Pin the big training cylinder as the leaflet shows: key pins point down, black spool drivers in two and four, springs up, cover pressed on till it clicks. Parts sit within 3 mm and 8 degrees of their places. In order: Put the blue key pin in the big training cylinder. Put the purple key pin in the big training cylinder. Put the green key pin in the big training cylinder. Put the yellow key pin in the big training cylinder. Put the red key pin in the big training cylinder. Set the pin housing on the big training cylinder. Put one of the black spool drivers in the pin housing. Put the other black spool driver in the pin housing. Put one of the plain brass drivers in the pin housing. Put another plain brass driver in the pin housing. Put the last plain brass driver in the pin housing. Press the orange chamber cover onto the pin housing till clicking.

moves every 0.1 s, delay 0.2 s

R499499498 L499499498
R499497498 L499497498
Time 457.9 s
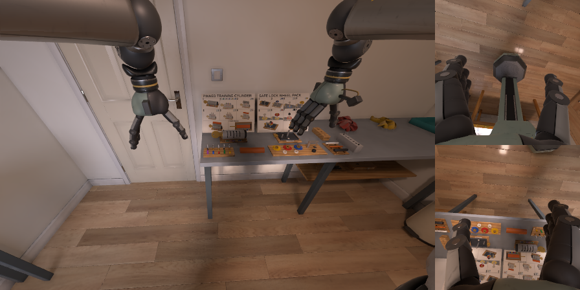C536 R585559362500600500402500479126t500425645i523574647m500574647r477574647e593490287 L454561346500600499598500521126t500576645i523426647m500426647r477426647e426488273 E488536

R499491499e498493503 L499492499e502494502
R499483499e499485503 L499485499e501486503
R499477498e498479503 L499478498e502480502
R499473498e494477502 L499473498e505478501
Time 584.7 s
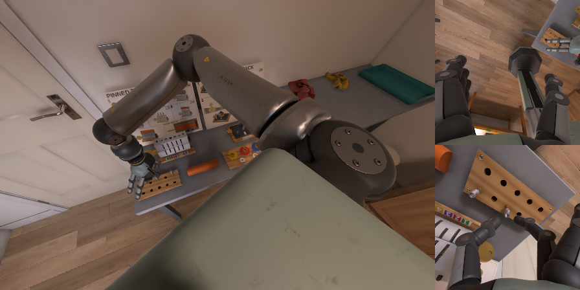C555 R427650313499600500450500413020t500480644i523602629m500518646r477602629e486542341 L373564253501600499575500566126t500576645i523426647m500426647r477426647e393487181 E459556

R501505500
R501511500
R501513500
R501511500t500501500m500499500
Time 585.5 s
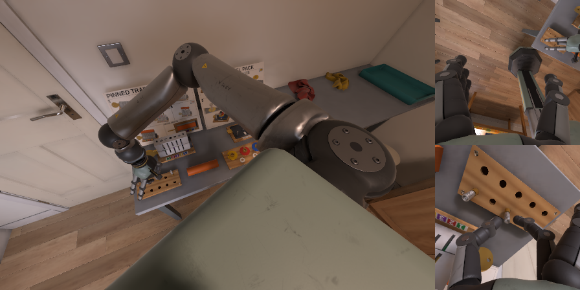C555 R427656313499600500450500413015t500482644i523602629m500516646r477602629e485546341 L373564253501600499575500566126t500576645i523426647m500426647r477426647e393487181 E459556

Rt500504500m500496500
Rt500504500m500496500
Rt500501500m500497499
R501498500t500504498i500497503m500491496r500496503
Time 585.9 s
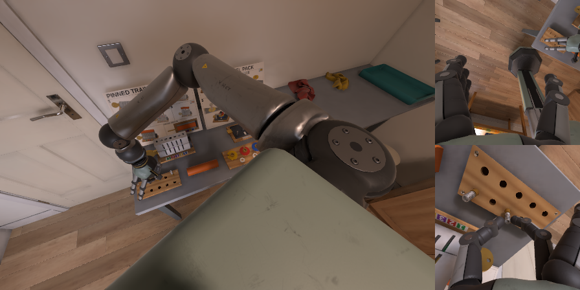C555 R427656313499600500450500413008t500486645i523602629m500512647r477602629e485546341 L373564253501600499575500566126t500576645i523426647m500426647r477426647e393487181 E459556

R501491500t500508496i500494505m500486493r500494505
R501481500t500509496i500494505m500486494r500494505
R502469500t500509496i500494505m500486494r500494505
R502460500i500494505r500494505
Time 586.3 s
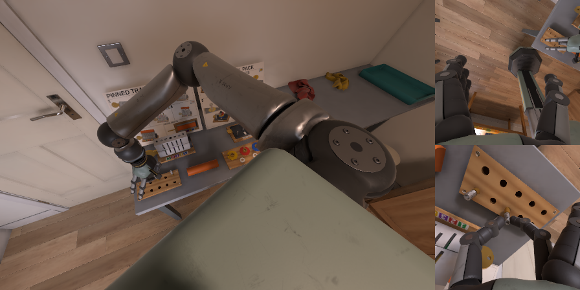C555 R427652313499600501450500413005t500487644i523598633m500510646r477597633e486544341 L373564253501600499575500566126t500576645i523426647m500426647r477426647e393487181 E459556

R501453501i500493505r500493505e507470501
R502450504i500493505r500493504e508469500
R506453515r500494504e515471504
R510462527i500496503r500493504e521477508
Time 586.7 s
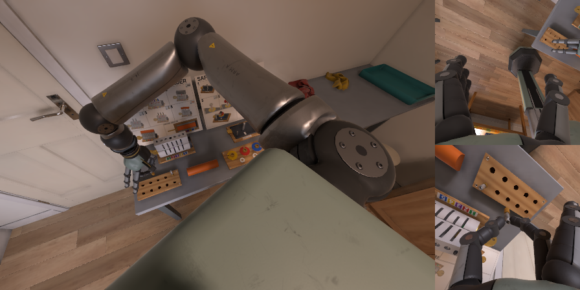C555 R427633314499600501450500413005t500487644i523590639m500510646r477589639e489531343 L373564253501600499575500566126t500576645i523426647m500426647r477426647e393487181 E459556

R513476539e524486511
R514489547499499500500i500500499e523494512
R515496550r500497501
R515499550500498500500
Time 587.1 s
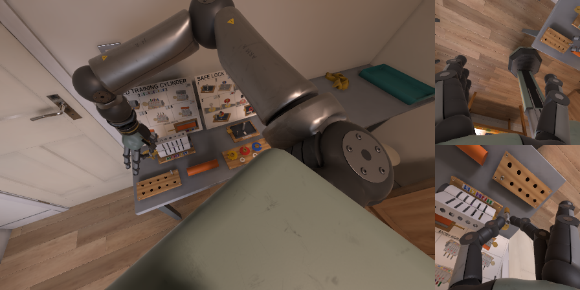C555 R432621330499600500451499413005t500487644i523587641m500510646r477583643e500524347 L373564253501600499575500566126t500576645i523426647m500426647r477426647e393487181 E459556

R516500549r500497501
R515500546r500497501
R512504535
R507507521500499500500
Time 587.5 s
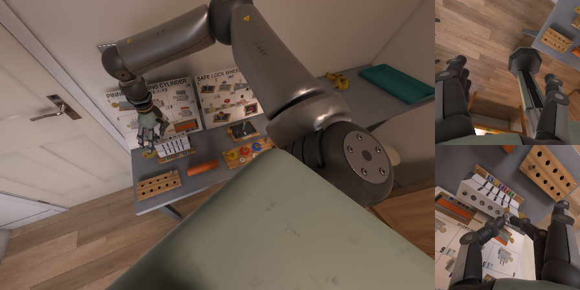C556 R438622352499600500452499412005t500487644i523584643m500510646r477579644e509525352 L373564253501600499575500566126t500576645i523426647m500426647r477426647e393487181 E459556

R504505509
R501501502
R501500499
hold
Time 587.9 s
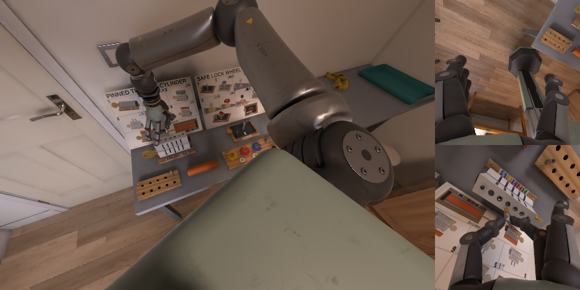C556 R439624358499600499453499412005t500487644i523584643m500510646r477578645e510526352 L373564253501600499575500566126t500576645i523426647m500426647r477426647e393487181 E459556

hold
hold
R504502497500500502500
R506505495499500503500
R506506497
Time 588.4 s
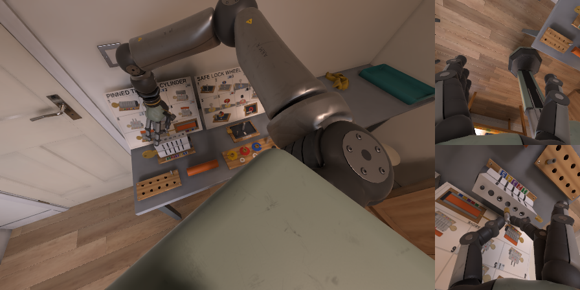C556 R440624357499600500453499412005t500487644i523584643m500510646r477578645e511526353 L373564253501600499575500566126t500576645i523426647m500426647r477426647e393487181 E459556

R504506498e500501500
R502506499
R501505499
hold
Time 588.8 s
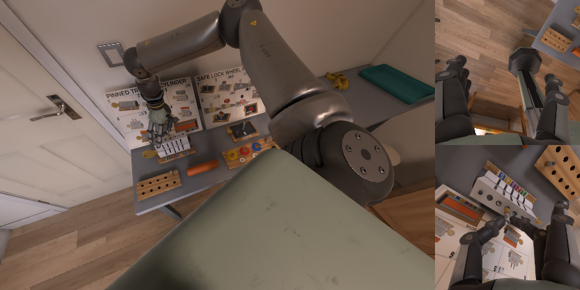C556 R441627356496600499453497412005t500487644i523584643m500510646r477578645e513527354 L373563253501600499575500566126t500576645i523426647m500426647r477426647e393487181 E459556

R501500500
hold
hold
R501506499
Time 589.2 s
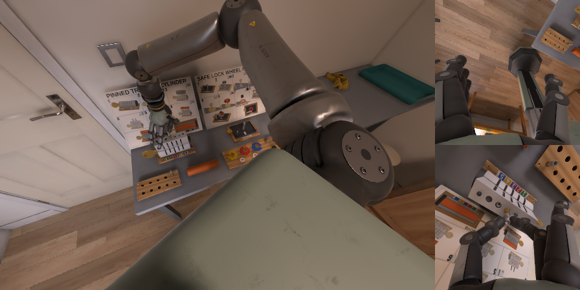C556 R441628356496600499453497412005t500487644i523584643m500510646r477578645e513528354 L373563253501600499575500566126t500576645i523426647m500426647r477426647e393487181 E459556

R501513499
R501516500
R501514500
R501508499
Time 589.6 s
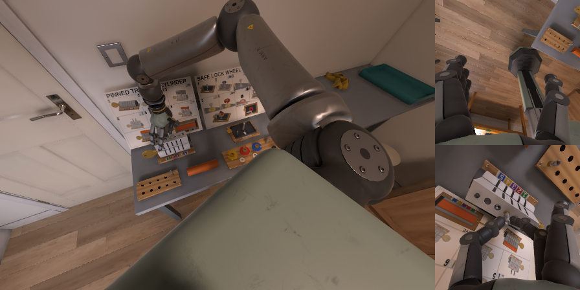C556 R441633356497600499453497412005t500487644i523584643m500510646r477578645e512531354 L373563253501600499575500566126t500576645i523426647m500426647r477426647e393487181 E459556

hold
hold
hold
R501498500t500507498i500504497m500490496
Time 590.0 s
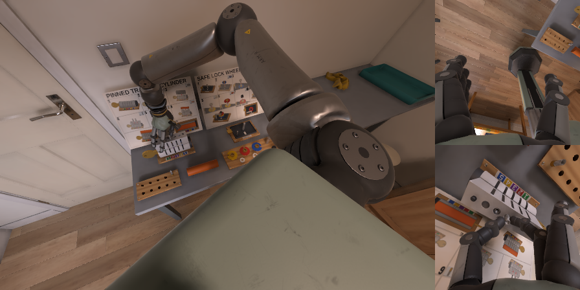C556 R441635356496600499453497412005t500487644i523584643m500510646r477578645e511532355 L373563253501600499575500566126t500576645i523426647m500426647r477426647e393487181 E459556

Rt500502499i500501499m500496499
Rt500499500i500501500m500501500
hold
Rt500499500
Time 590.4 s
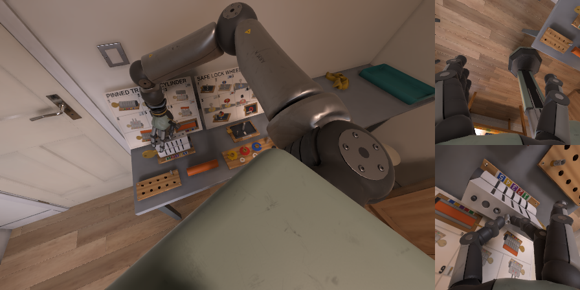C556 R441635356496600499453497412007t500486644i523581645m500511646r477578645e511532354 L373563253501600499575500566126t500576645i523426647m500426647r477426647e393487181 E459556

Rm500500499
R501498499t500496500i500504498m500504500r500504498
R501496499t500495500m500506500
R501491500t500496500i500505497m500504500r500507496
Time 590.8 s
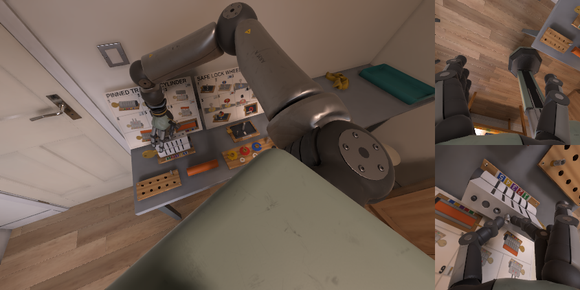C556 R441635356496600499453497412011t500485644i523585643m500513646r477579644e511532354 L373563253501600499575500566126t500576645i523426647m500426647r477426647e393487181 E459556

R501487498i500510493m500503500r500514492
R502485487i500508494r500515491
R504486475i500510492m500501501
R504492463501501499500i500509493r500509493
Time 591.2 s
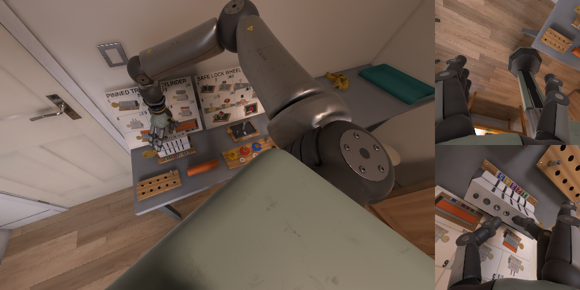C556 R441630354496600499453497412019t500481644i523593637m500518646r477592637e512529354 L373563253501600499575500566126t500576645i523426647m500426647r477426647e393487181 E459556

R504497455501502499500t500499500e491496496
R505501452500502499500i500504496r500505496e488498495
R504504453500502499500i500502498
R504515457
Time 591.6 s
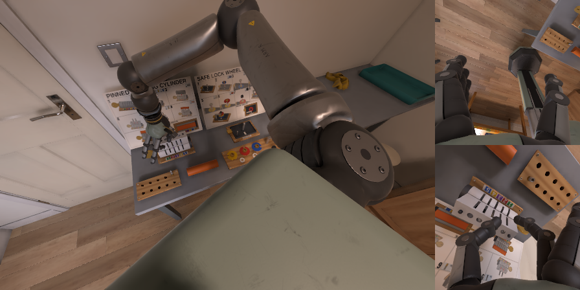C555 R443629336497600500451499413020t500480644i523601631m500518647r477601630e510527353 L373564253501600499575500566126t500576645i523426647m500426647r477426647e393487181 E459556

R504525464500501499500
R503535477
R502541489
R502534496
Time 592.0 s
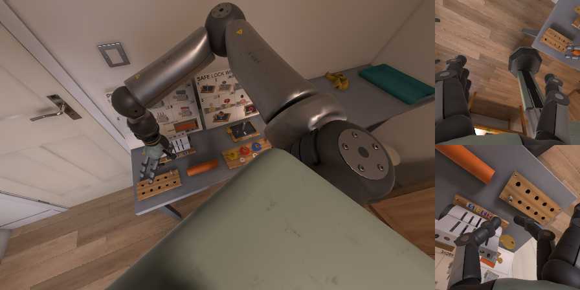C555 R444639321499600500449500414020t500480644i523602629m500518647r477602629e503534351 L373564253501600499575500566126t500576645i523426647m500426647r477426647e393487181 E459556

R502523499e495513499
R501511500
hold
hold
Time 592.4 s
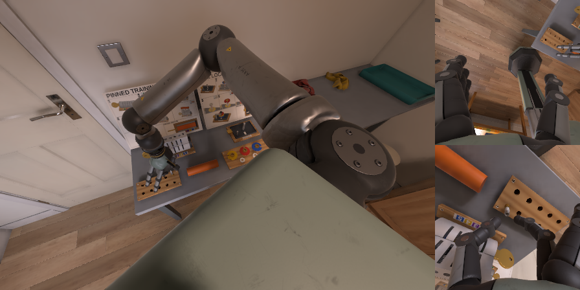C556 R444650320499600500449500414020t500480644i523602629m500518647r477602629e500541351 L373563253501600499575500566126t500576645i523426647m500426647r477426647e393487181 E459556

hold
R501505500
R501511500501500499500
R502512500
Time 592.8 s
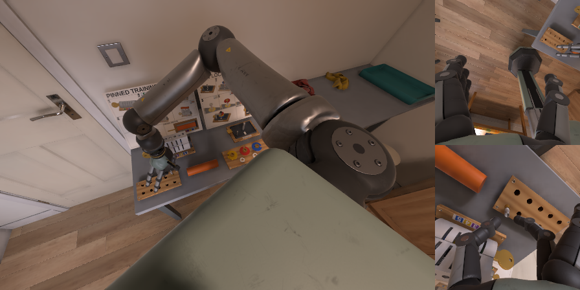C555 R444651320499600500449499414020t500480644i523602629m500518647r477602629e500541351 L373563253501600499575500566126t500576645i523426647m500426647r477426647e393487181 E459556

R501509500t500501501m500498500
R501506500t500504501m500494500
Rt500504500
Rt500505500m500494500
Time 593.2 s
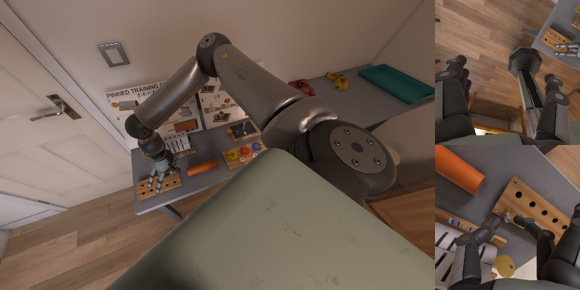C555 R444656320500600501449501414018t500481645i523602629m500516647r477602629e498544350 L373563253501600499575500566126t500576645i523426647m500426647r477426647e393487181 E459556

Rt500506500m500495500
Rm500497500
Rt500503499m500494498
Rt500506497i500495504m500488494r500496503
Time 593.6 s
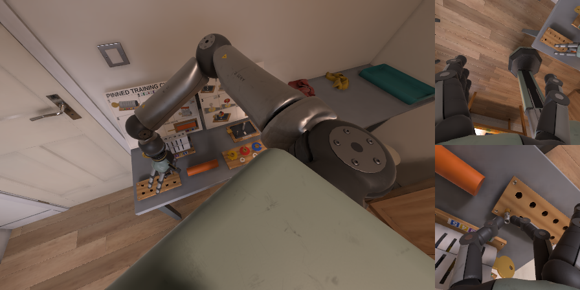C555 R444656320500600501449501414008t500486645i523602629m500512647r477602629e498544350 L373563253501600499575500566126t500576645i523426647m500426647r477426647e393487181 E459556

R502498500t500509496i500494505m500483492r500494505
R502492500t500509496i500494505r500494505
R501483500t500510496i500494505m500484493r500494505
R501472499i500493505r500494505
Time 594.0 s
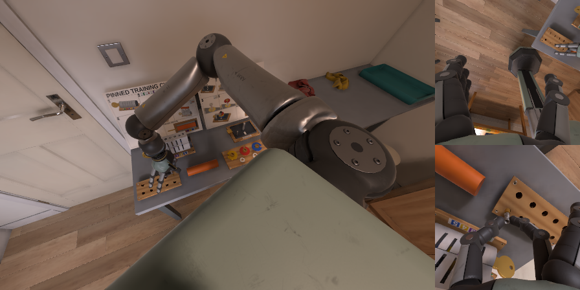C556 R444654320500600501450501414005t500486645i523597634m500510646r477597633e499544350 L373563253501600499575500566126t500576645i523426647m500426647r477426647e393487181 E459556

R501462499i500493505r500493505e505475500
R501455500i500493504r500493504e508471500
R501452503i500493504r500496503e511471500
R503455512i500493504r500495503e515473501
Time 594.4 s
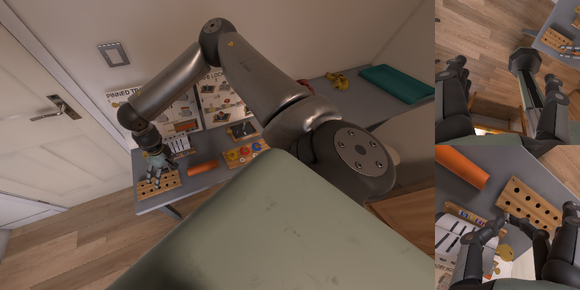C555 R444639320500600501450501414005t500487645i523589639m500510646r477589640e502534351 L373564253501600499575500566126t500576645i523426647m500426647r477426647e393487181 E459556

R505460524i500493504e520476503
R507473536499499500500i500494503r500498501e522485505
R507486545r500498501
R508495549500499500500
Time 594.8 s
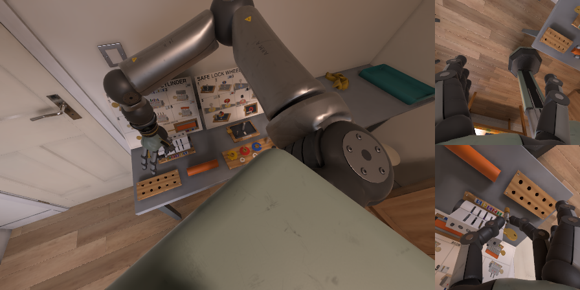C555 R445623330500600500450500413005t500487645i523581644m500510646r477585642e510524352 L373564253501600499575500566126t500576645i523426647m500426647r477426647e393487181 E459556

R509499549500498500500i500498501r500498501
R508499548
R508500545500499501500
R506504532
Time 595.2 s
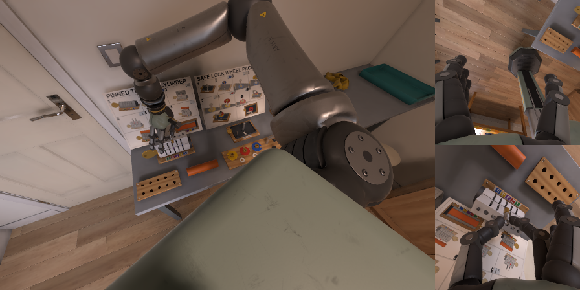C556 R448622351499600499452499412005t500487645i523578645m500510646r477583643e518524355 L373564253501600499575500566126t500576645i523426647m500426647r477426647e393487181 E459556

R504508520r500498501
R502505508
hold
R501499499
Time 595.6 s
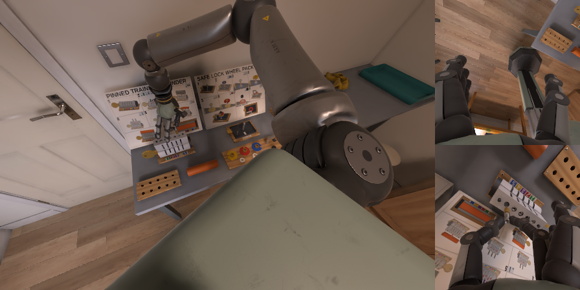C556 R450624361499600499452499412005t500487645i523578645m500510646r477582644e520526356 L373564253501600499575500566126t500576645i523426647m500426647r477426647e393487181 E459556

hold
R501500499
R503503497
R505505495e500500500
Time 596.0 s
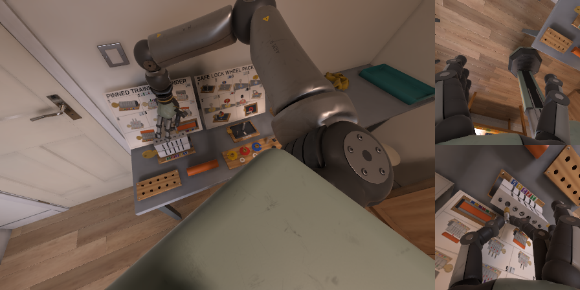C556 R450624362499600500452499412005t500487645i523578645m500510646r477582644e520526356 L373564253501600499575500566126t500576645i523426647m500426647r477426647e393487181 E459556

R505506496
R503506498
R502506499
R501505500
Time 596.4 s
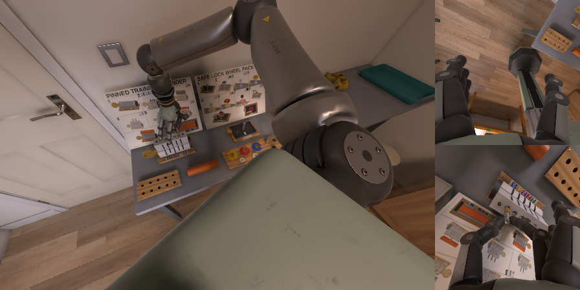C556 R451627360499600500452499412005t500487645i523578645m500510646r477582644e521527356 L373564253501600499575500566126t500576645i523426647m500426647r477426647e393487181 E459556

hold
R501500499
hold
hold
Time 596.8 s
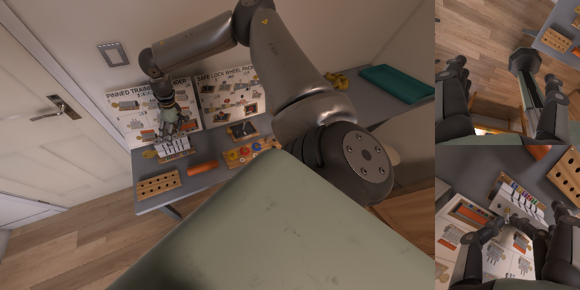C556 R451628360499600500452499412005t500487645i523578645m500510646r477581644e520528356 L373564253501600499575500566126t500576645i523426647m500426647r477426647e393487181 E459556

R501506499
R501514499
R501516500
R500514500
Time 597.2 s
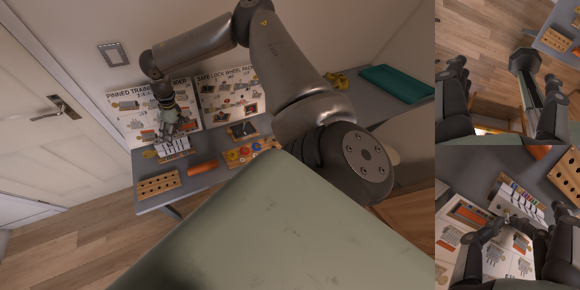C556 R451632360499600500452499412005t500487645i523578645m500510646r477581644e520529357 L373564253501600499575500566126t500576645i523426647m500426647r477426647e393487181 E459556

R501508499
hold
hold
hold
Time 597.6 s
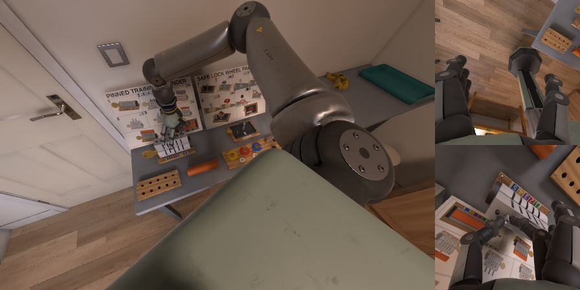C556 R451636360499600500452499412005t500487645i523578645m500510646r477581644e519532357 L373564253501600499575500566126t500576645i523426647m500426647r477426647e393487181 E459556

Rt500508496m500488495r500499500
Rt500503499m500496499
Rt500499500m500501500r500501500
Rr500501500
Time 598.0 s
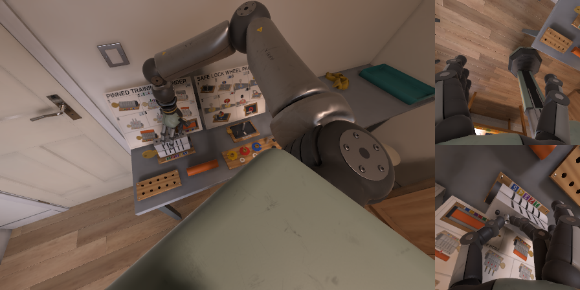C556 R451635360499600500452499412006t500487645i523578645m500510647r477580644e519532357 L373564253501600499575500566126t500576645i523426647m500426647r477426647e393487181 E459556

R501498499t500499500m500500499
Rt500499500m500500499
R501498500t500497500m500502500
R501497500t500493500i500508496m500507500r500507496
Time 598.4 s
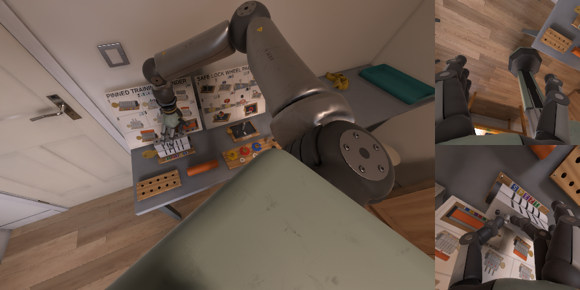C556 R451635360499600500452499412009t500485645i523578645m500512647r477582644e519532357 L373564253501600499575500566126t500576645i523426647m500426647r477426647e393487181 E459556

R501493500t500495500i500514492r500511493
R501488499t500497500i500516491r500511493
R501482499i500513491r500511492
R501479499i500511492r500510492
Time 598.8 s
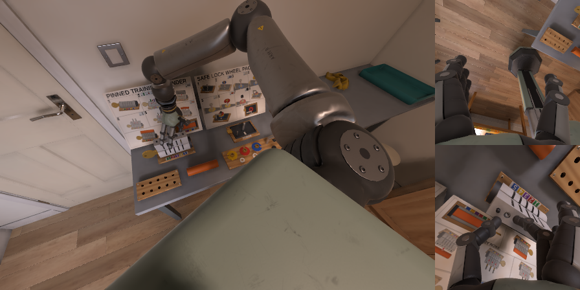C556 R451632360499600500452499412020t500480645i523590639m500518647r477591638e520530357 L373564253501600499575500566126t500576645i523426647m500426647r477426647e393487181 E459556

R501486499i500504496r500508493
R501495499i500507494r500505495
Ri500504496r500503497
hold
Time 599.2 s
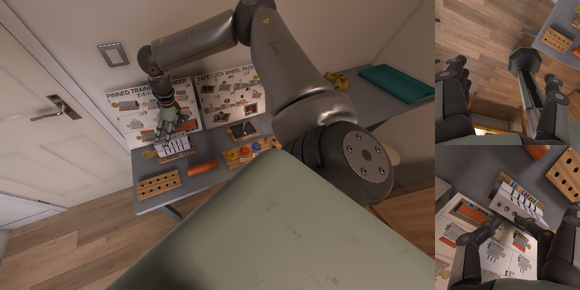C555 R451627360499600500452499412021t500480645i523598633m500519647r477601631e521527356 L373564253501600499575500566126t500576645i523426647m500426647r477426647e393487181 E459556

Ri500503498r500501500
hold
Rt500492503i500497503m500508503r500496504
Rt500474506i500487510m500526505r500486510
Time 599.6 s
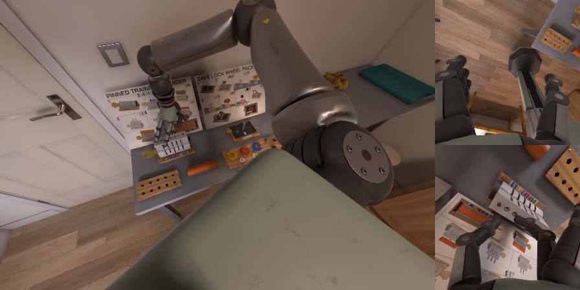C556 R451627360499600500452499412021t500480645i523603629m500519647r477603629e521527356 L373564253501600499575500566126t500576645i523426647m500426647r477426647e393487181 E459556

Rt500459504i500478514m500541503r500480514
Rt500455498i500477513m500541498r500477513
Rt500468495i500484508m500531495r500483508
Rt500480494r500490504
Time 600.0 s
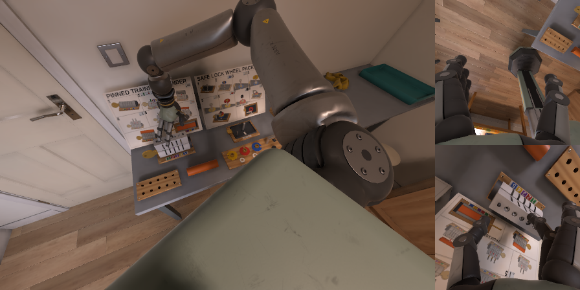C556 R451627360499600500452499412094t500445651i523582643m500557651r477584642e521527356 L373564253501600499575500566126t500576645i523426647m500426647r477426647e393487181 E459556

hold
hold
R506499493500494500500t500498498i500497500m500500499r500497500
R512500485500488500500t500503499i500494500m500496499r500494500e507494500
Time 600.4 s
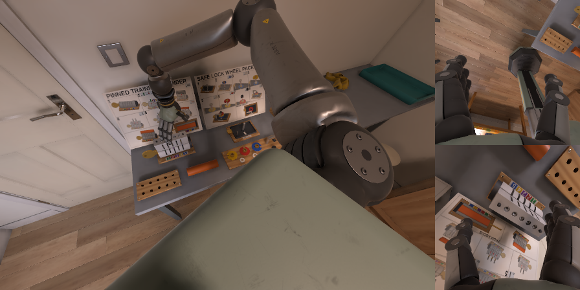C556 R451627360499600500452499412126t500427646i523575646m500573647r477574646e521527356 L373564253501600499575500566126t500576645i523426647m500426647r477426647e393487181 E459556

R520505479500485500500t500507500i500492500m500492500r500491500
R526510476500484500500t500509500i500490500m500491500r500490500
R531517475500483500500t500511500i500490500m500490500r500490500
R533521475500483500500i500490500m500490500r500490500
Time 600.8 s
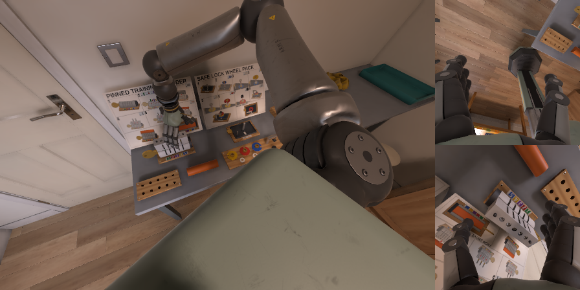C555 R459629352499600500472499404115t500433645i523565647m500565647r477564647e527526357 L373564253501600499575500566126t500576645i523426647m500426647r477426647e393487181 E459556

R533522475500484499500t500507500i500490500m500490500r500495500
R534522474500484499500t500506500i500496500m500496500r500495500e514508503
R532522476500484500500t500506500i500496500m500496500r500495500e516515504
R528522479500484500500t500498500i500499500m500499500r500498500e516523505
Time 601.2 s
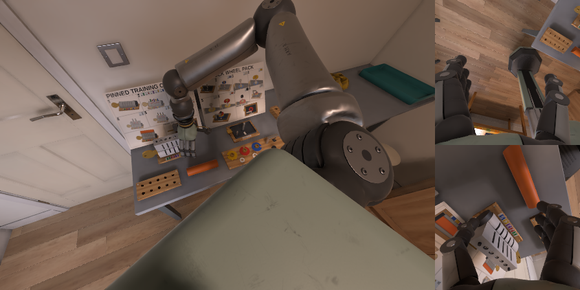C556 R473639341500600500497500400094t500442646i523554647m500554647r477555647e534530359 L373563253501600499575500566126t500576645i523426647m500426647r477426647e392487181 E459556

R522519484500484500500t500502500i500495500m500496500r500496500
R516517489500484499500t500500499i500498500m500498500r500499500
R512514492500485499500t500504499i500499500r500499500e504514502
R509512494500487500500t500504500i500499500m500499500r500498500e508517502
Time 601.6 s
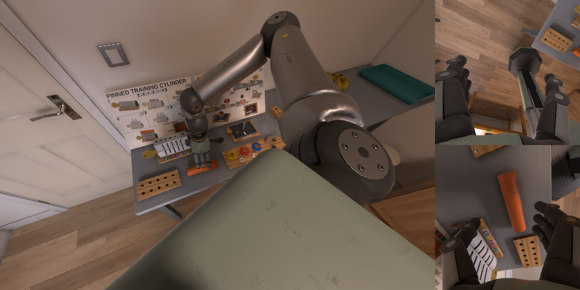C556 R482648334500600500522500402090t500444645i523551647m500551647r477551646e539538361 L373564253501600499575500566126t500576645i523426647m500426647r477426647e392487181 E459556

R506507496500493500500t500501500i500501500m500500499r500500501e504511501
R502502498500498500500t500501500r500501500
Rm500501500r500501500
hold
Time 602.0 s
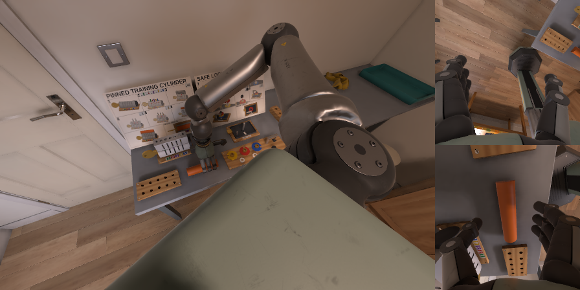C556 R485652333500600500533500406087t500446645i523551647m500551646r477551647e541542361 L373564253501600499575500566126t500576645i523426647m500426647r477426647e392487181 E459556

hold
R501499500
R500500500t500504500i500497500m500496500r500497500
R499501499t500507500i500493500m500493500r500493500
R498502498t500510500i500490500m500490500r500490500
R497503498t500510500i500489500m500489500r500489500
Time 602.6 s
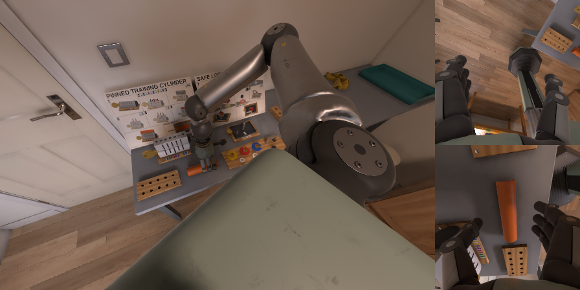C556 R485652333500600500533500406084t500448645i523550647m500550647r477550647e541543361 L373564253501600499575500566126t500576645i523426647m500426647r477426647e392487181 E459556

R497503498i500495500m500495500r500495500
R498503498500499501500t500506500i500495500m500495500r500495500
R498502498t500505500i500496500m500496500r500496500
R498503498t500508499i500491499m500491499r500491499
